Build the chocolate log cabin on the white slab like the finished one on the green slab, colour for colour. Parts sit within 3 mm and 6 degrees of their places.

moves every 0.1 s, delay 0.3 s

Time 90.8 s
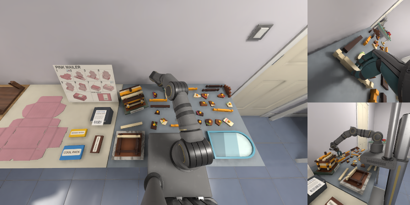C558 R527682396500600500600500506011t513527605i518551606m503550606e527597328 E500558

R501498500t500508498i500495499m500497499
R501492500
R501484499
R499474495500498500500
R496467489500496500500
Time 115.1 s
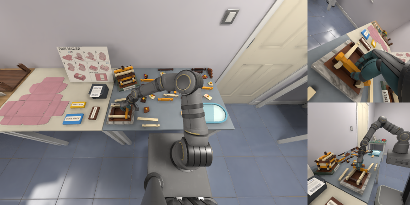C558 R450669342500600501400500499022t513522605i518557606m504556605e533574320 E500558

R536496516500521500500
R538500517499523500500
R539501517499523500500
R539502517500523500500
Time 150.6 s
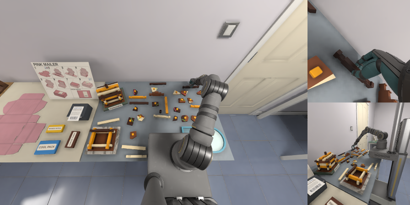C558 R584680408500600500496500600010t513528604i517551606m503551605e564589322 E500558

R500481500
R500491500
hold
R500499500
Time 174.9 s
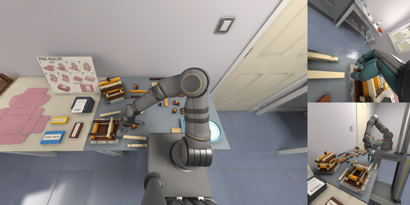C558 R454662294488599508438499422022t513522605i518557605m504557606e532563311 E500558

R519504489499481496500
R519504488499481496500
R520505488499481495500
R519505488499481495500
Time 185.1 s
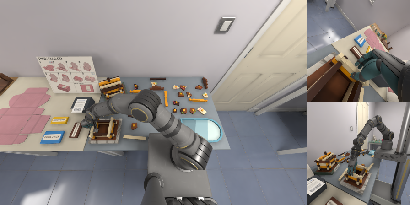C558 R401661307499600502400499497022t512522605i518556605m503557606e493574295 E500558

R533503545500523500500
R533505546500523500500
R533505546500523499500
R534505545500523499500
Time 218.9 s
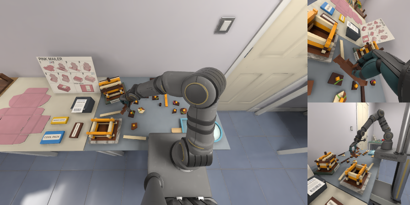C558 R453647337500600500412500548010t513529604i518551605m504552605e532553296 E500558

R464489455499478501500
R466492458500480501500
R474503467500484501500
R483514478500490500500
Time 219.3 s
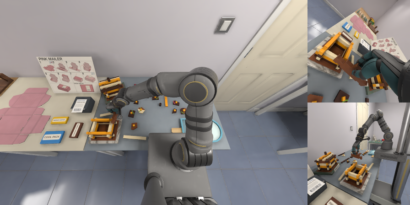C558 R439643321501600500402501522010t513529604i518551605m504552605e530555299 E500558

R492518490500495500500t501507498i500496499m500496498
R498515497
R501510500
R502506500
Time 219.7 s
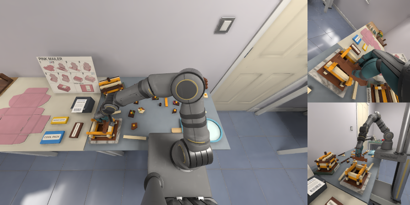C558 R429643308500600500400500501010t513529604i518551605m504552605e524559304 E500558

hold
hold
R501499501
hold
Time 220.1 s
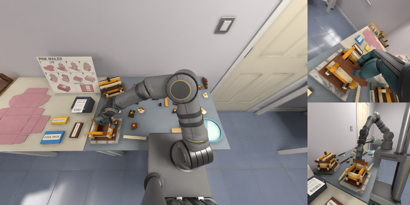C558 R428648307500600500400500499010t513529604i518552605m504551605e521561304 E500558

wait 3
R502501500499498501500
R503503500498497502500
R503508501
R503510501
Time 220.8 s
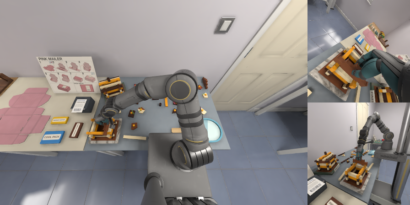C558 R428648307500600500400500499010t513529604i518552605m504551605e521561305 E500558

R502511500500499500500
R501509500
hold
hold
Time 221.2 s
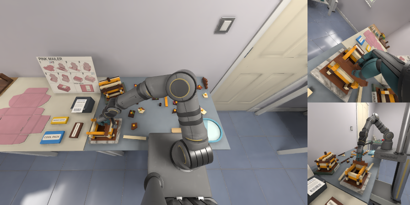C558 R428651307499600499400499497010t513529604i518552605m504551605e522563307 E500558

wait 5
Rt500503499i500498499m500499499
Rt500499500i500499500m500499500
Ri500501500m500501500
Rt500499500i500502500m500502500
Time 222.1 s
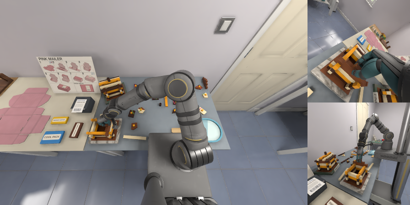C558 R428653307499600499400499496010t513529604i518552605m504551605e521564308 E500558

Rt500498500i500503500m500503500
Rt500497500i500503500m500503500
Rt500496500
hold
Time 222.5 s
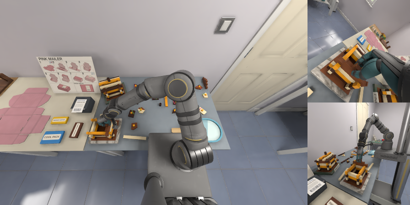C558 R428653307499600499400499496014t513527605i518553605m504553605e521564308 E500558

Rm500501500
Rt500499500
Rt500499500i499501500
hold
R501496500
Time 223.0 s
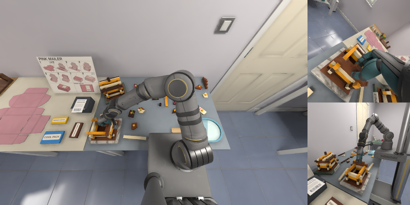C558 R428653307499600499400499496021t513523605i518556605m504556605e521564308 E500558

R501492500
R501485501
R501478501
R501474501
R501475500
R501481500
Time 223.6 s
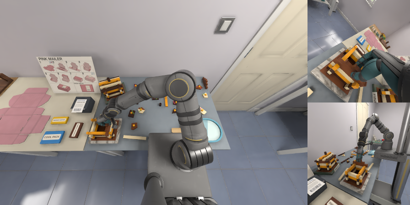C558 R428651307499600499400499496021t513522605i517557605m504556605e522563307 E500558

hold
hold
hold
hold
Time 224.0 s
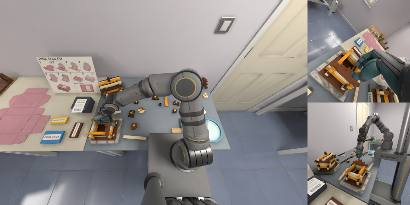C558 R428642307499600499400499496022t513522605i517557605m504556605e525561306 E500558

B504501500
B516504500
B532508500
B544512500
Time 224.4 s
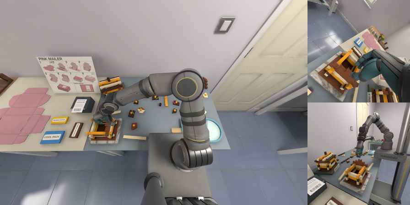C558 R428642307499600499400499496022t513522605i517557605m504556605e525561306 E500558

B548513500
B543511500
B530507500
B513503500
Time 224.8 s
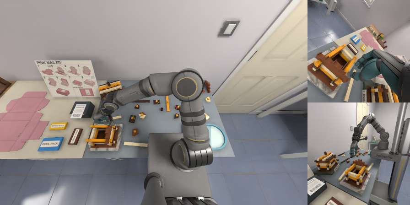C558 R428642307499600499400499496022t513522605i517557605m504556605e526561304 E500558

R502498497
hold
hold
hold
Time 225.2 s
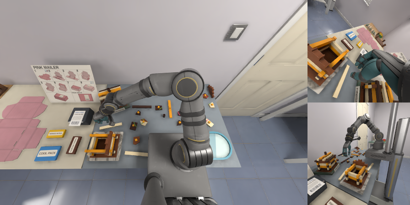C558 R428642306499600498400499496022t513522605i517557605m504556605e526561305 E500558

hold
hold
R510500505500504500500
R519501511500508500500
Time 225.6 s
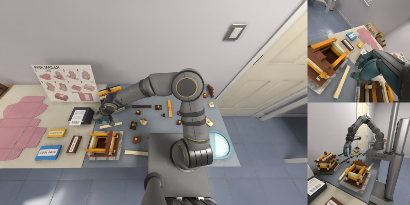C558 R428642307499600499400499496022t513522605i517557605m504556605e525561306 E500558

R526502515499512500500
R527502515499513500500
R527502515499513500500
R528502516499513500500
R530502517499514500500
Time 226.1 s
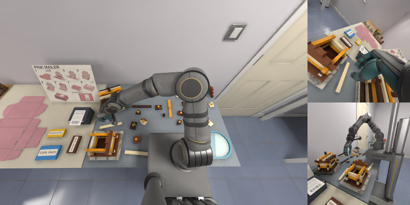C558 R433642310499600499400499504022t513522605i517557605m504556605e528558304 E500558

R534502519499515500500
R539503522499518500500
R544504524499520500500
R547504526499522500500
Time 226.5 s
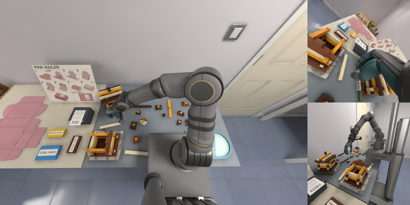C558 R443643315498600498402499520022t513522605i517557605m504556605e534554298 E500558

R548504526499522500500
R549504526499522500500
R549504526499522500500
R549504525499522500500
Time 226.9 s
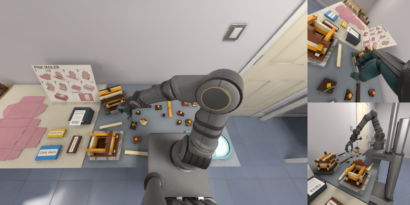C558 R457644324497600497410499543022t513522605i517557605m504556605e539549290 E500558

R549504525499523500500
R549505525500523501500
R549505525500522501500
R548504524499522501500
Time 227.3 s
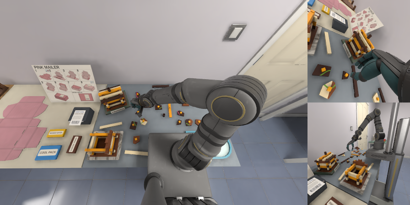C558 R474646333496600496425499566022t513522605i517557605m504556605e543547282 E500558

R549504524499522500500
R549504524499522500500
R549504523500522500500
R548504523500522501500
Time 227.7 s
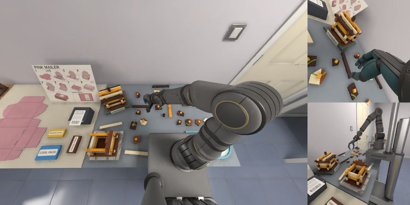C558 R491648341493600497446499584022t513522605i517557605m504556605e544546278 E500558

R547504522500522501500
R546504521500521501500
R546503521500521500500
R547503521500521500500
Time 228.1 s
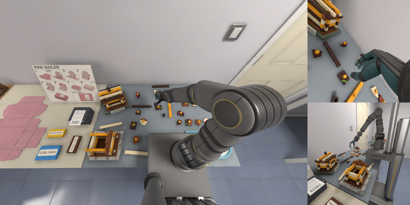C558 R509649350492600498471499596022t513522605i517557605m504556605e543546277 E500558

R548503521500522500500
R550503520500522500500
R551504520500522500500
R551504521500522500500
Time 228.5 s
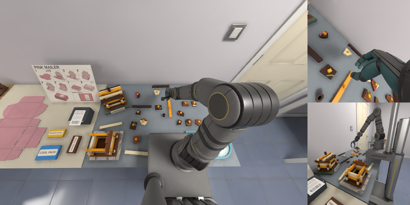C558 R525651357490599500497499600022t513522605i517557605m504556605e542546280 E500558

R551505521501522501500
R551505520501522501500
R551505520501523501500
R550505520500523500500
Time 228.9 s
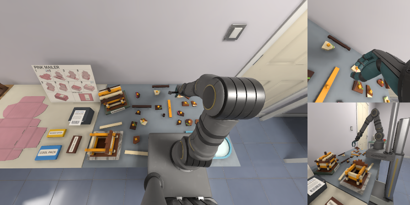C558 R542652365489599503524500597022t513522605i517557605m504556605e540548285 E500558

R550505520500522500500
R550505520501522500500
R551505519501522500500
R550504519501522500500
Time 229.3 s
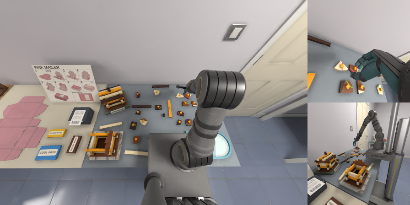C558 R560654372489599506550500587022t513522605i517557605m504556605e538551294 E500558

R550504519501522500500
R550504518501523501500
R550505518501523500500
R550505518501522500500
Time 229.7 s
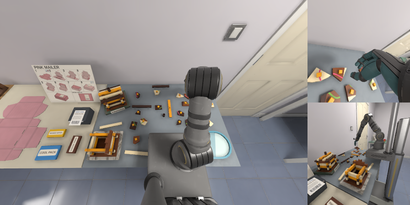C558 R578656379491599510571500570022t513522605i517557605m504556605e534558305 E500558

R550505518501522500500
R550504517502522500500
R551504517502522500500
R550505516502522500500
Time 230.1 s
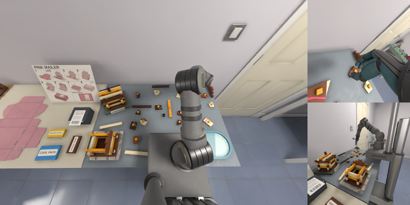C558 R596657386493599513588500547022t513522605i517557605m504556605e531570317 E500558

R549506516501521500500
R536505511501516500500
R519503506
R506500502501503499500
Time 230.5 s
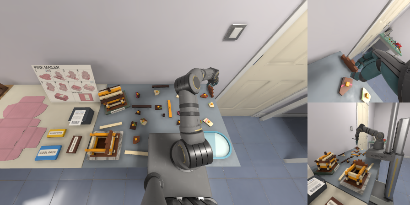C558 R614659392496599516598500521022t513522605i517557605m504556605e536587327 E500558

hold
hold
R508508503500503500500
R514517504500506500500
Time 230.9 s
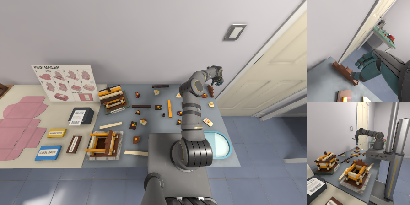C558 R623660395498599517600500507022t513522605i517557605m504556605e543596329 E500558

R513522504
R507520502
R501512501501501500500
hold
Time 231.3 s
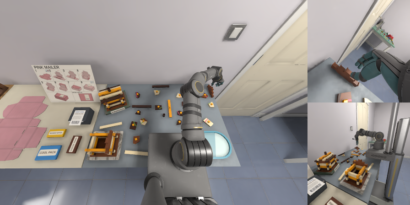C558 R626663396500599517600500504022t513522605i517557605m504556605e546600330 E500558

hold
hold
hold
hold
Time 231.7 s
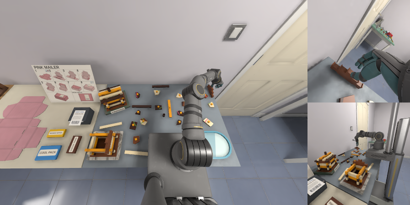C558 R627668396500598517600500501022t513522605i517557605m504556605e548604330 E500558

hold
R500507500
R500514500
R500520500
R500520501t500503500i500498500m500498500
R500516501t500505500i500495500m500496500
R500511500t500505500
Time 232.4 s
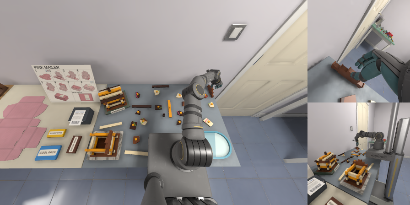C558 R627670396500598517600500501022t513522605i517557605m504556605e549605330 E500558

Rt500505500i500495500m500496500
Rt500505500i500495500m500496500
Rt499500500i500497500m500496500
Rt500503499m499500500
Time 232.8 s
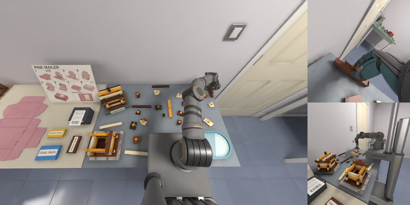C558 R627676397500598517600500501014t513526605i517553605m504553605e550609330 E500558

Rt500508497i500496498m500500499
Rt501511497i500496498m500500499
Rt501509497m500498499
R500499500i500494498m500497499
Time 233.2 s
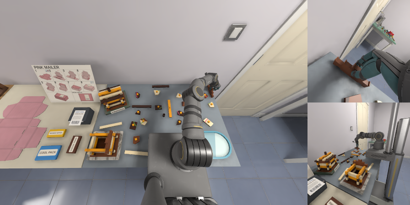C558 R627677397500598518600500501011t513527605i517550606m503551605e550609330 E500558

R500493500
R499484500
R496472498500498500500e489483501
R489465494500495500500
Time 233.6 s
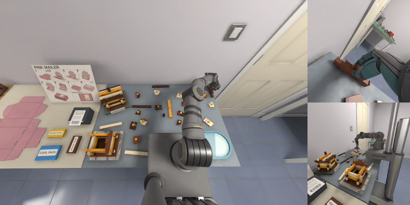C558 R627677397500598517600500501010t513529604i518551605m503551605e550609330 E500558

R474467487500489500500
R458474480500484500500
R447484476500480500500
R443490475499478500500
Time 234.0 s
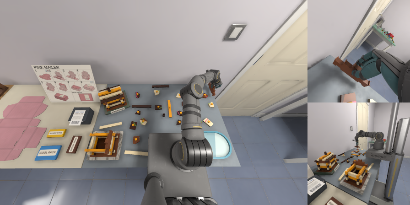C558 R625667395499598518600500505010t513528604i518551605m503551605e546603330 E500558

R442494476499477500500
R441494477499477500500
R441494479499477501500
R441493480499477501500
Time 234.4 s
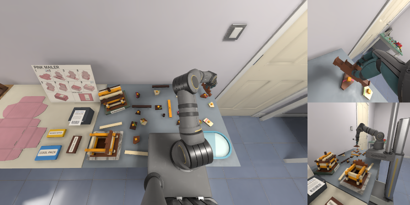C558 R607661387495598517596499529010t513528604i518551605m503551605e533583325 E500558

R441493481499477501500
R440493482500477500500
R440494483500477500500
R440493483500477500500
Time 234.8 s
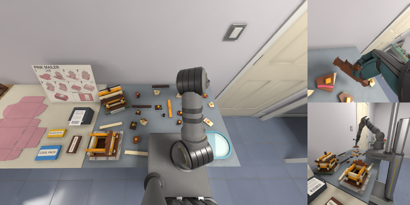C558 R585659380491598515584500555010t513528604i518551605m503551605e531565312 E500558

R440493484499478501500
R440493484499478501500
R440493484499477501500
R440493484500477501500
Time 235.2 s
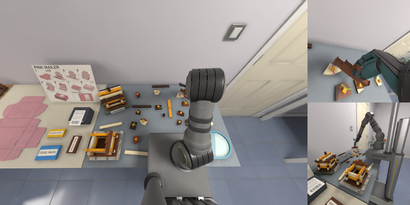C558 R563657373488599512565499576010t513528604i518551605m503551605e533554299 E500558

R439493484500477501500
R439493484500478501500
R439493484499477500500
R440493483499477500500
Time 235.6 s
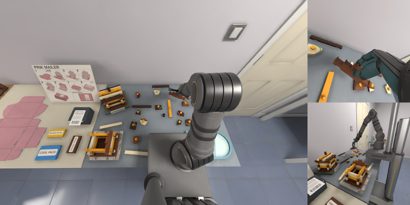C558 R541655367485599507541500591010t513528604i518551605m503551605e534550290 E500558

R440493483500477501500
R440493482500478501500
R440492481500478501500
R439492480500477500500
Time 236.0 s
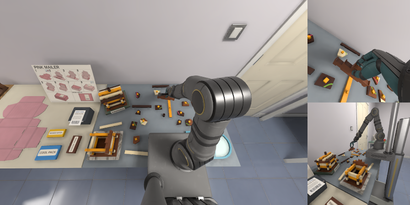C558 R520653361484599502514500599010t513528604i518551605m503551605e534548284 E500558

R440492479500477500500
R441492479499477501500
R441493477499477501500
R442493476500477501500
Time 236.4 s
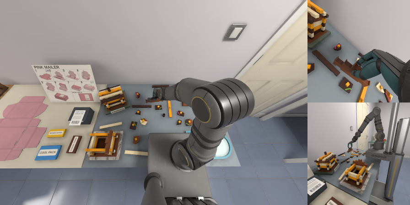C558 R498650354483599498486500599010t513528604i518551605m503551605e533547281 E500558

R442493474500478501500
R443492473500478501500
R444493472499478500500
R445493470500477500500
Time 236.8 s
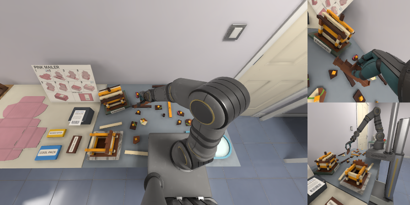C558 R478648345485599493458500591010t513528604i518551605m503551605e532547281 E500558

R446494468500477500500
R447493466500477501500
R449493464499477501500
R450493462499478501500
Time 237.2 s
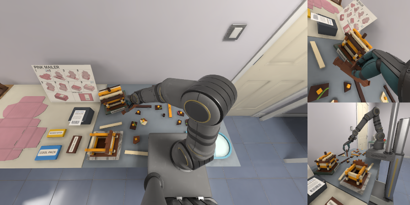C558 R458646335487599489435500576010t513528604i518551605m503551605e529548283 E500558

R452493460500477501500
R453493458500477500500
R455493456500478500500
R456493454500478501500
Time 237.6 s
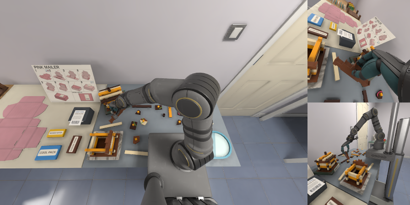C558 R439644321491598485416500555010t513528604i518551605m503551605e524550287 E500558

R458493452500478501500
R460493450500478501500
R463494449499480500500
R467496452499482500500
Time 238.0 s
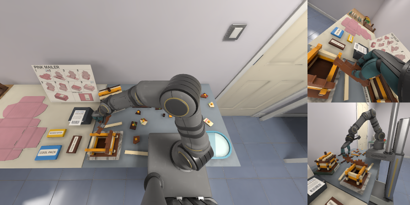C558 R423641305495599484404500529010t513528604i518551605m503551605e517554290 E500558

R479498467500487500500
R491499484t501508498m500496498
R499499497500498501500
hold
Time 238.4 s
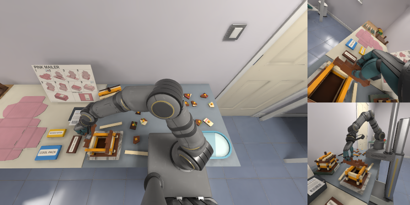C558 R410640287500598483400501505010t513528604i518551605m503551605e508559291 E500558

R501499501
hold
hold
hold
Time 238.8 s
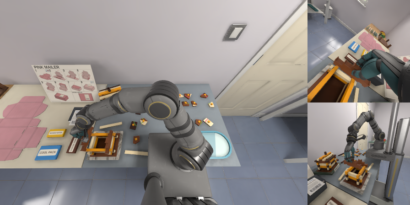C558 R408640285500599483400500502010t513528604i518550605m503551604e506560291 E500558

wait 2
R498508496500498500500
R495517491500497500500
R495520491500497500500
R498516495
R501510499
R501506500
